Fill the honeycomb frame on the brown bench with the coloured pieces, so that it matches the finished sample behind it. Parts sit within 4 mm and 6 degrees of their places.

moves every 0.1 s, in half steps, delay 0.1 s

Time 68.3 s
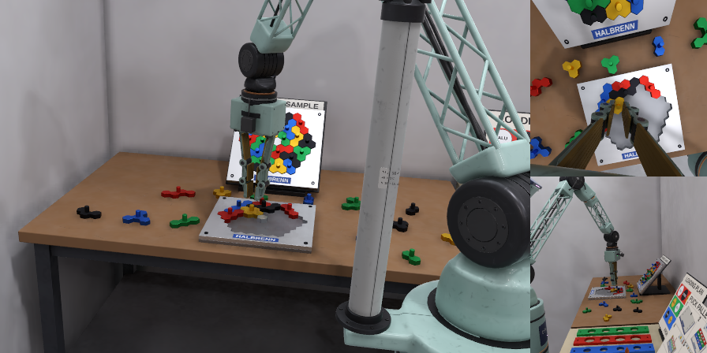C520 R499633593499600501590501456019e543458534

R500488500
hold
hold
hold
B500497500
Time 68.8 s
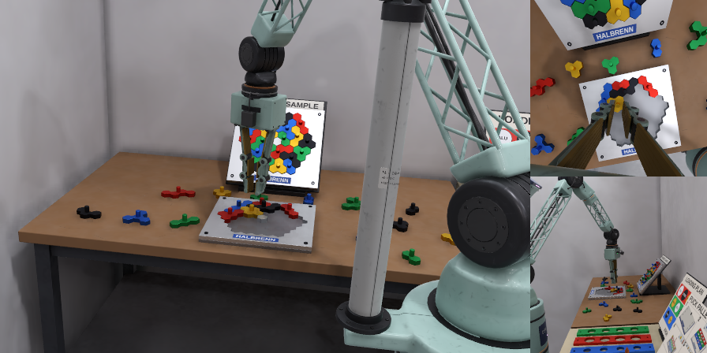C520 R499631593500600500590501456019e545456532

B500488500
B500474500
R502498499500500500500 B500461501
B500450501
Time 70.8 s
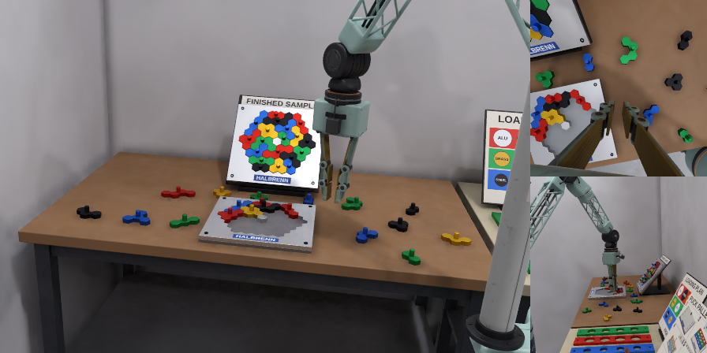C520 R551631587500600500590500456025e596456526

R527502476500498500500
R542502462
R558502448500498500500
R571502437500496500500
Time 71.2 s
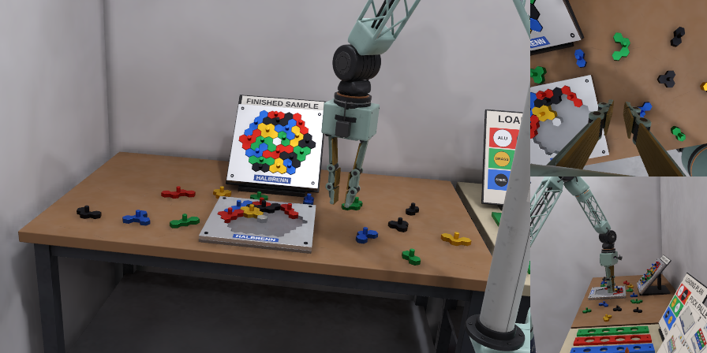C520 R557631582500600500590501457026e599454524

R581504429
R584504424497496499500
R586504423497496497500
R587504423497494497500
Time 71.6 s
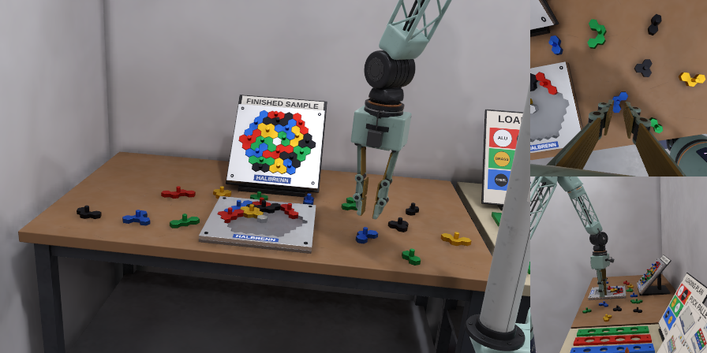C520 R573632567498600501592502460026e607447517

R582504427
R576504433497496497500
R561504445
R548504456497498497500
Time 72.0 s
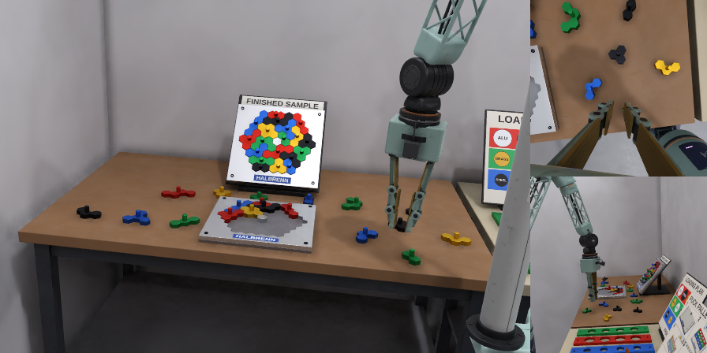C520 R590633553498600501593502463026e616441511

R531502472
R518502485497498497500
R506500494
hold
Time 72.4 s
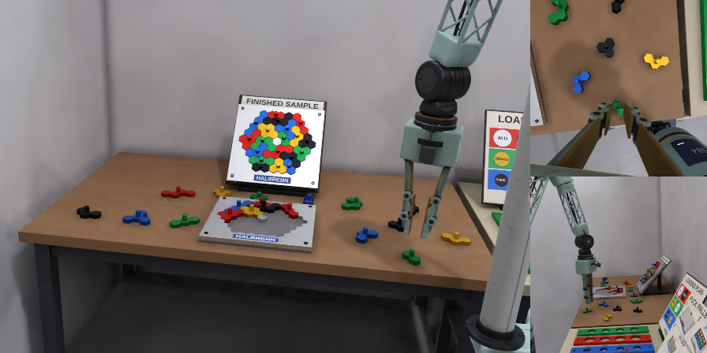C520 R596634547499600501593501464026e619439509

hold
R499500503499500498500
hold
hold
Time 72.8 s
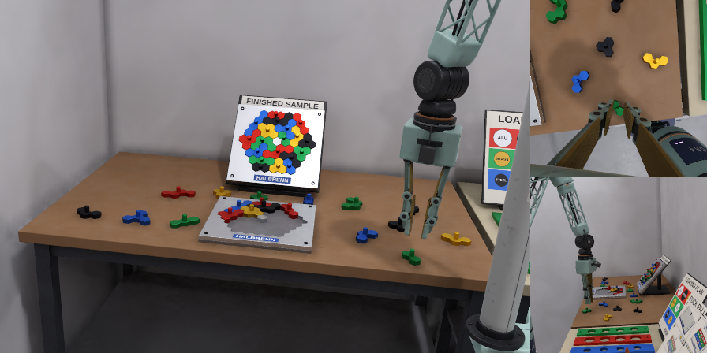C520 R596634547500600500593500464026e619440509

R500500500
hold
R499508496
R497520492
R494528489
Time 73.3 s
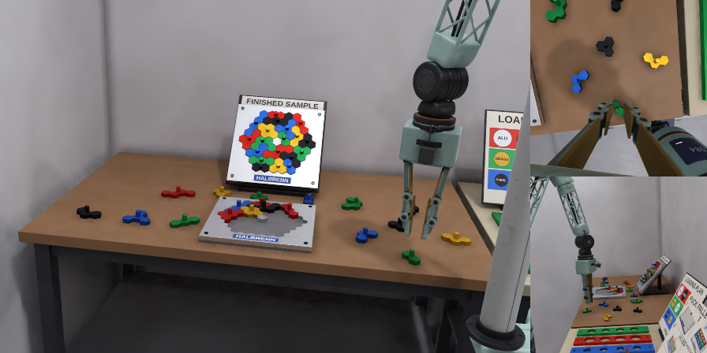C520 R596635547500600500593500464026e618440509

R493528487
R496526489
R497528492
R499526496
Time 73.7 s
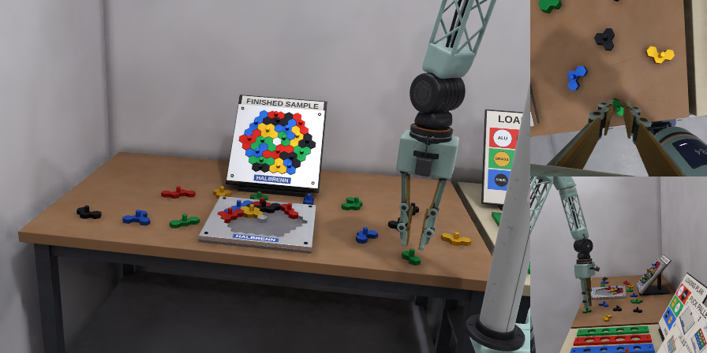C520 R595640545500600500593500464026e614443514

R497520499
R500510500
hold
hold
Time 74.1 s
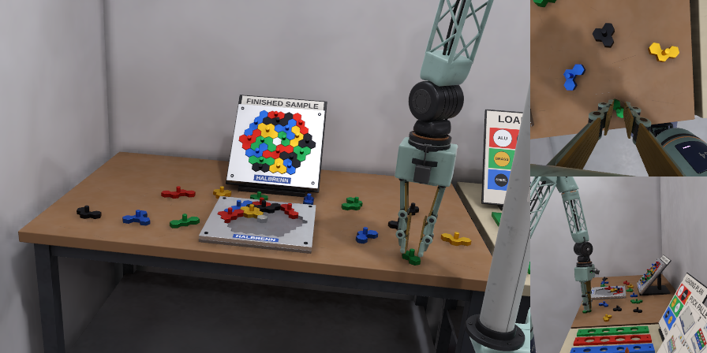C520 R594644544500600500593500464026e611446518

R500500500
R500502500500500500474
hold
hold
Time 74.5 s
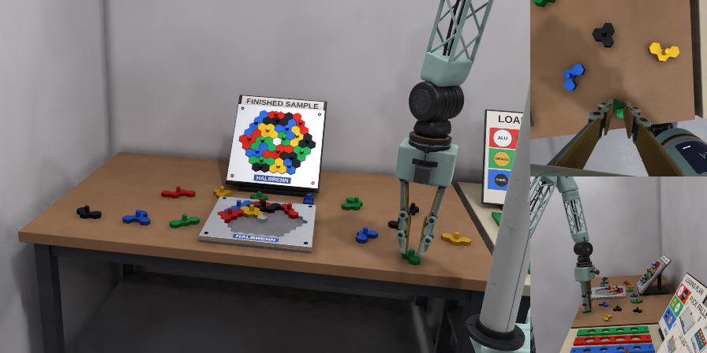C520 R594644544500600500593500464026e611446518

hold
hold
hold
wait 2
R500480500
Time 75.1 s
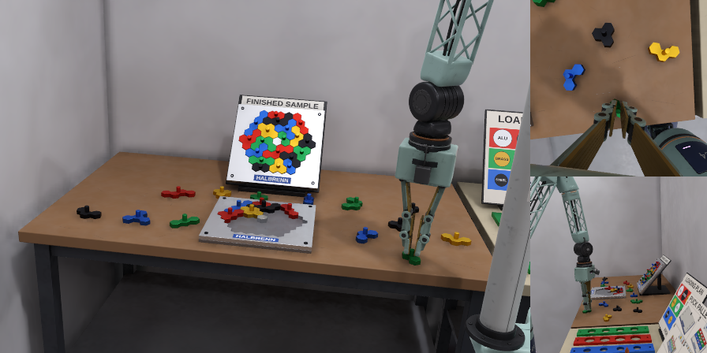C520 R594644544500600500593500464011e611446518

R498462501
R494448502
R482450510
R464456519
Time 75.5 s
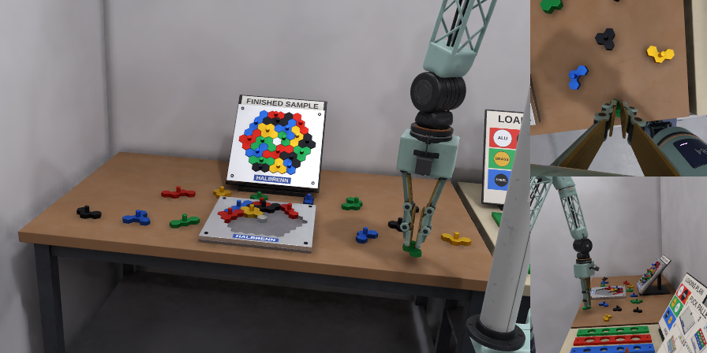C520 R594638545500600500593500464011e615442512

R444466528
R423482540
R406494548
R396502553
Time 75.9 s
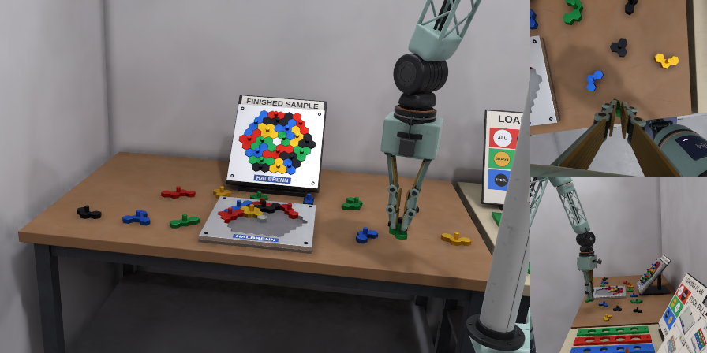C520 R583630550501600500593499464011e613440507

R388502556
R386500557
R384500557
R384502557
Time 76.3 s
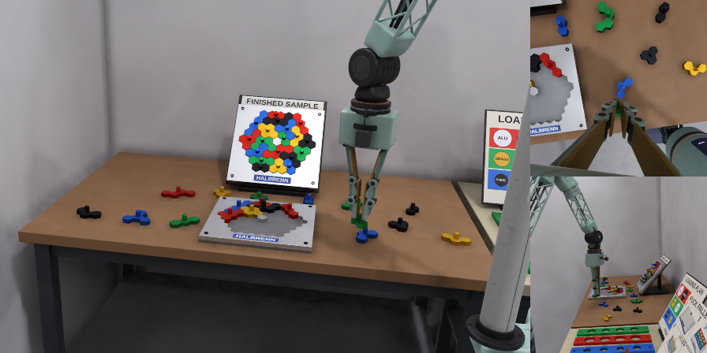C520 R561630561502600499593498464011e601447513

R384502557
R387502559
R387502559
R392502555
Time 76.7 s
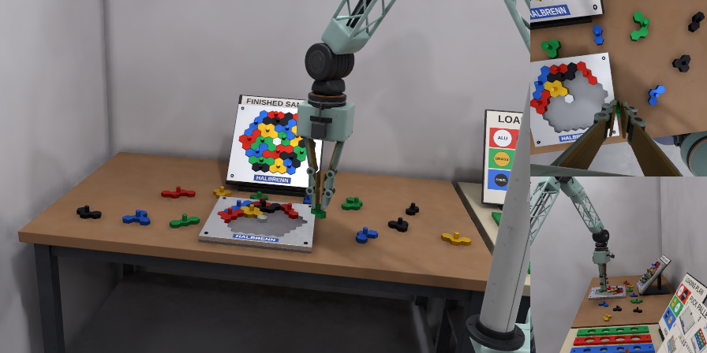C520 R538630573502600499593498464011e588455519

R401504550
R419510541
R435516533
R459518523
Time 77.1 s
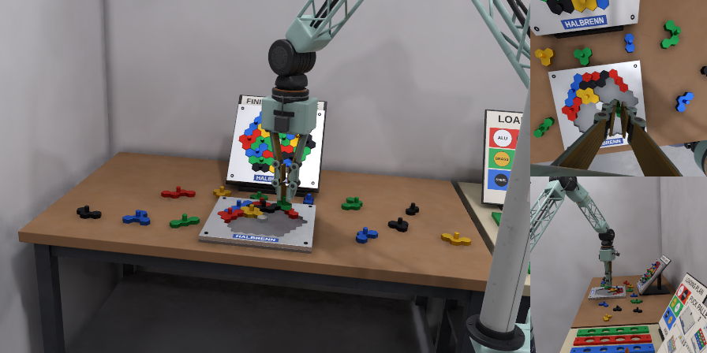C520 R518631583502600499593498464011e577465524

R477514512
R491508505
hold
hold
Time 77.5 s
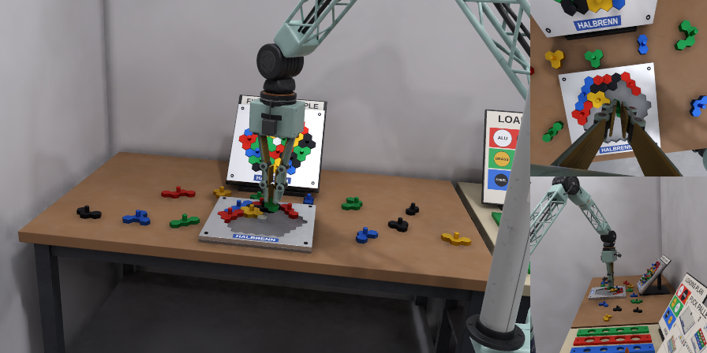C520 R511634586500600500593499464011e573469526

hold
R502504499
R502508499
R500512500
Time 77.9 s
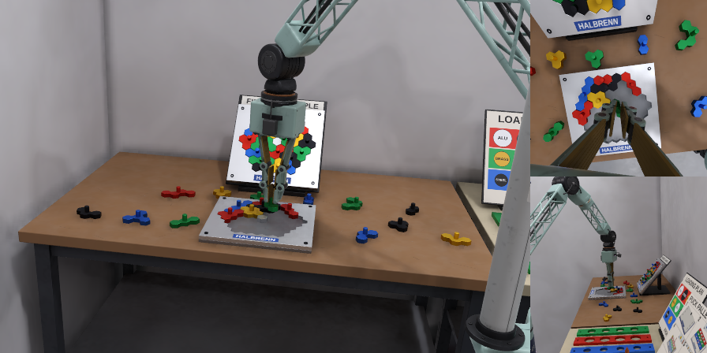C520 R512634586500600500593500464011e574469526

R500512500
R500512500
R500512500
R500512500
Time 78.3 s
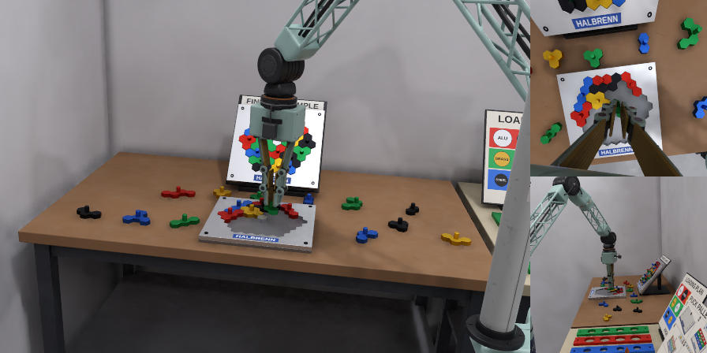C520 R512636586500600500593500464011e573470527

R500512500
R500512500
R500512500
R500512500
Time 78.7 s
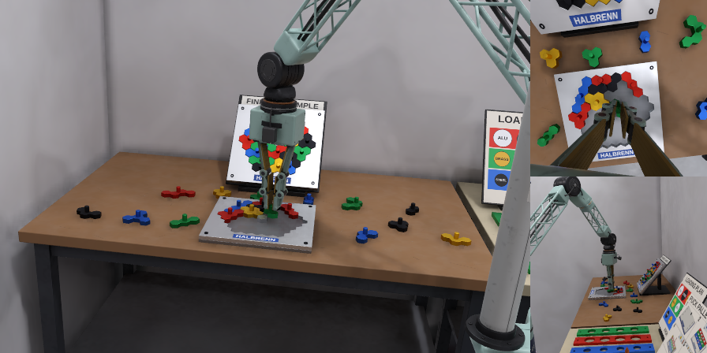C520 R512639586500600500593500464011e572471528

R500510500
R500510500
R497508499
R497508499
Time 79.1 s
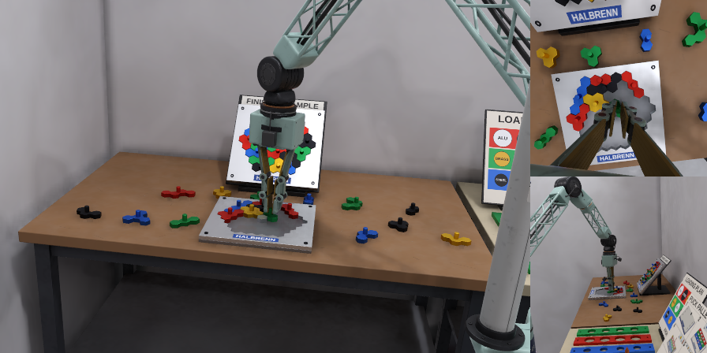C520 R512641586500600500593500464011e571472529

R498506501
hold
R500500500
hold
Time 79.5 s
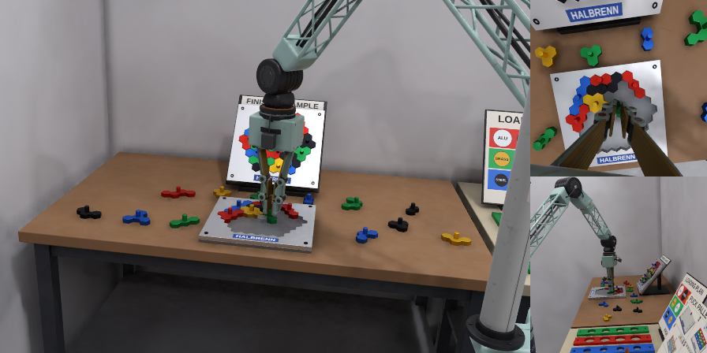C520 R511642586500600500593500464011e570473529

hold
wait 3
R498500501500500500510
R498500501500500500509
hold
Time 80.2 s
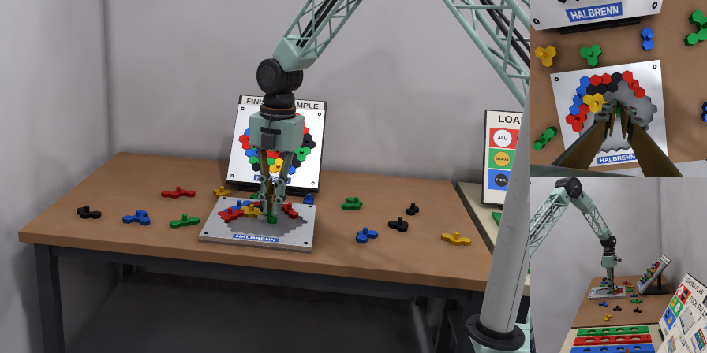C520 R511642586500600500593500464011e570473529

hold
hold
hold
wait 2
R500478500
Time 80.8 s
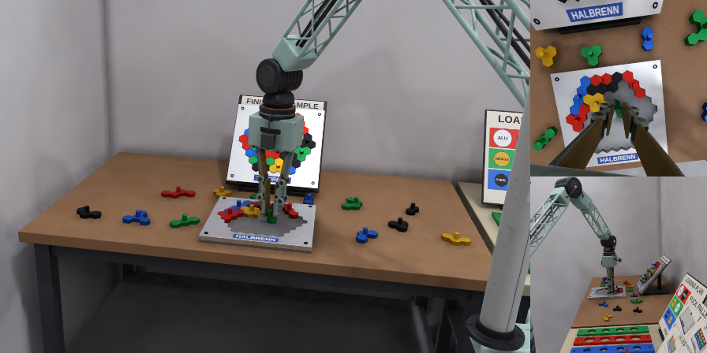C520 R511642586500600500593500464020e570473529

R500458500
R493448498
R480460498500502500506
R457476498499504498500
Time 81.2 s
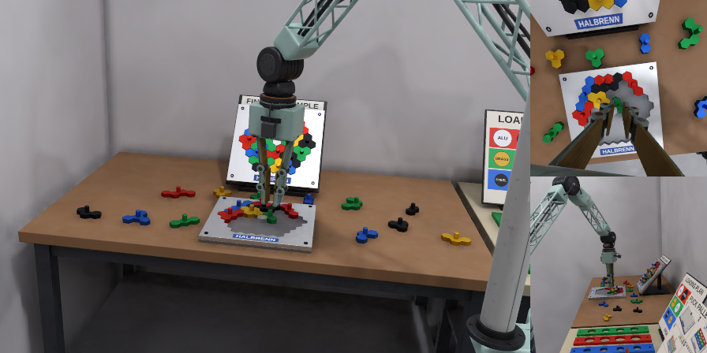C520 R510634586499600500593501464020e573469527

R435484497499506498500
R409494496500506500500
R392500493500508500500
R377502492500508500500
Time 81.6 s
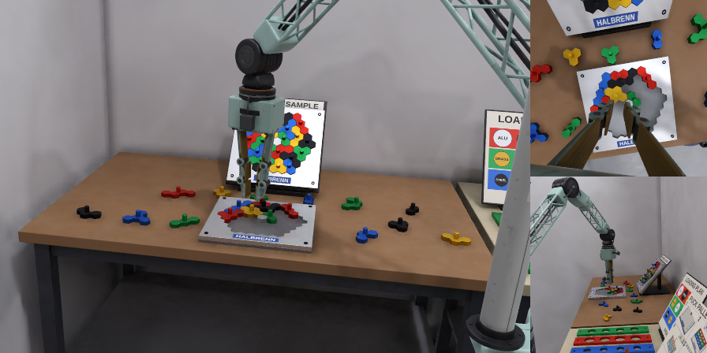C520 R496631585500600500592500460026e567472525

R370504492501508502500
R368502491501508504500
R366502492501510504500
R366502494501510504500
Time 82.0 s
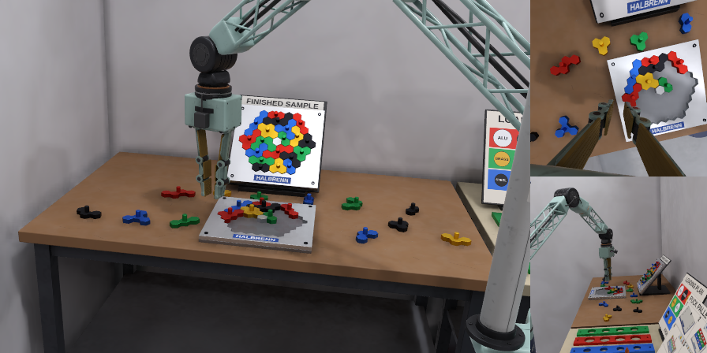C520 R469631584502600499589498454026e552485524

R366504494501510504500
R372502492502508506500
R383504492502508506500
R405506495502506506500
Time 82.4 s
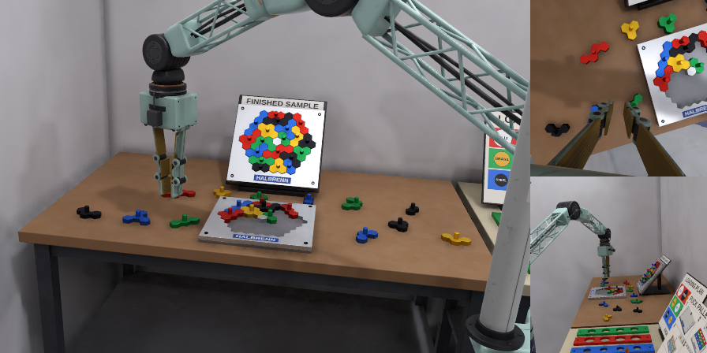C520 R443631582502600499586498448026e537503524

R425510497502506506500
R451512500
R472512499
R487508500
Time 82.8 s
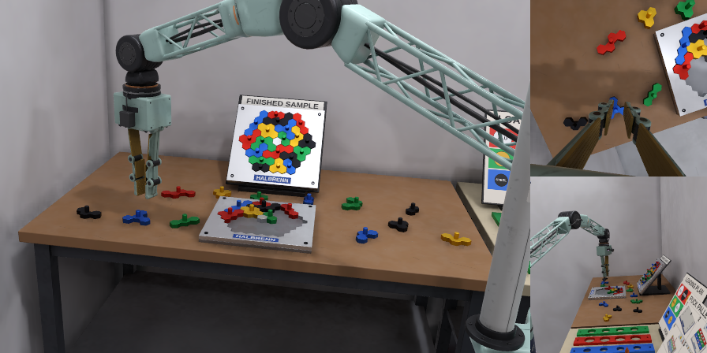C520 R430633581501600500584499445026e527518523

hold
hold
hold
R499514496
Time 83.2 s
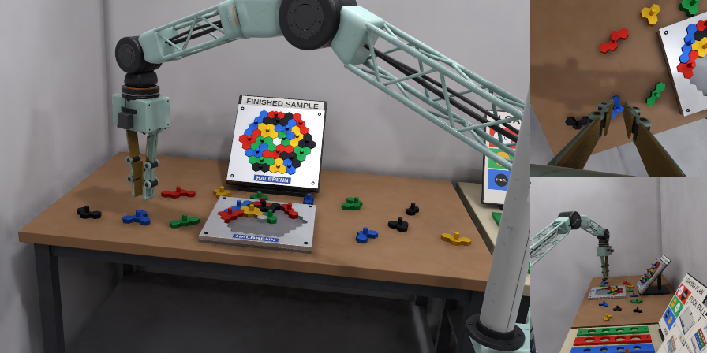C520 R429633581500600500584500445026e527518523

R495526491
R492534488
R492530488
R495528491
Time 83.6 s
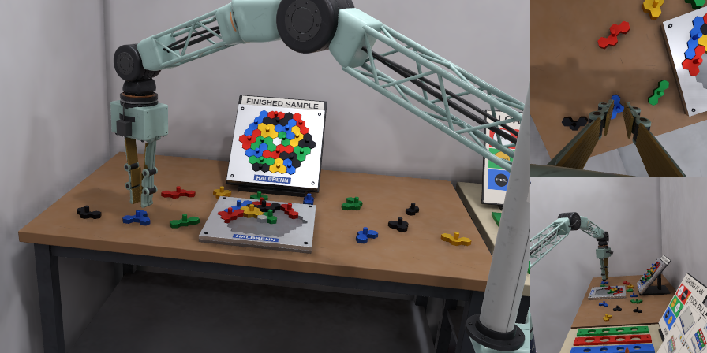C520 R428638579500600500584500445026e526520523

R497528497
R500522500
R500516500
hold
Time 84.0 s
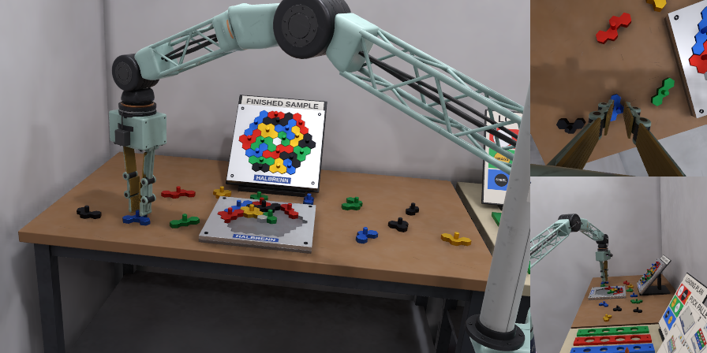C520 R427644578500600500584500445026e525522523

hold
hold
R500500500500500500474
hold
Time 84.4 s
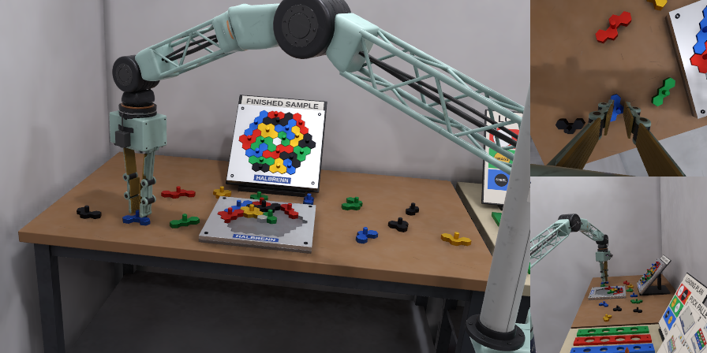C520 R427644578500600500584500445026e525522523

hold
hold
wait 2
R500480500
R503462501
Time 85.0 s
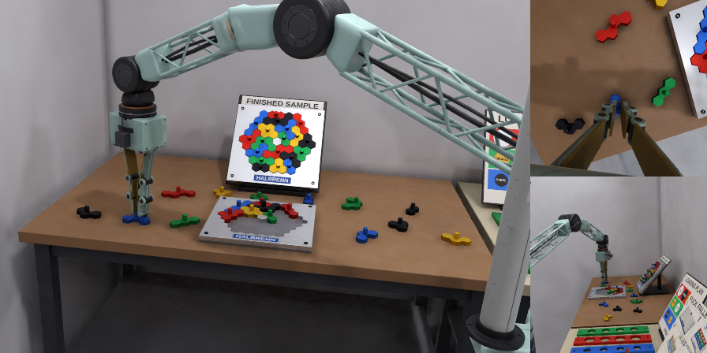C520 R427644578500600500584500445011e525523523

R509446501500502500500
R518450502499504498500
R538456506499506498500
R557462512497508499500
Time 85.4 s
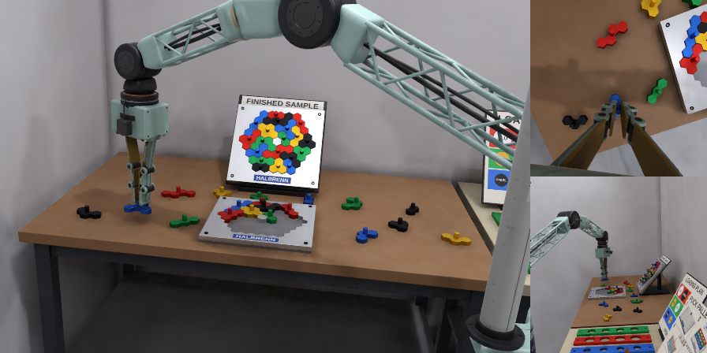C520 R429636579500600500583500444011e527517522

R582478516498512501500
R599492516497516499500
R612498518499518498500
R617496520499518496500
